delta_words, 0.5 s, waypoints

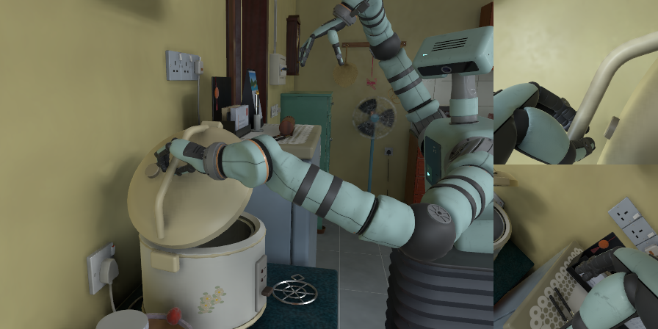R 198 -47 1081, 0 100 0, -97 0 22, 81, tips 13 -10 103, 18 89 104, 3 90 105. L -149 167 744, -54 60 59, 77 63 7, 4, tips 14 -30 103, 18 -48 104, 7 -46 102. Camera 527, 0 21 98, 100 0 0

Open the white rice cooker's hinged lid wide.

R right 0 tipaway 0 L left 21 up 4 near 46 tipaway 19 ccw 3 tipright 7 close 4t497492498i500500500m500501500
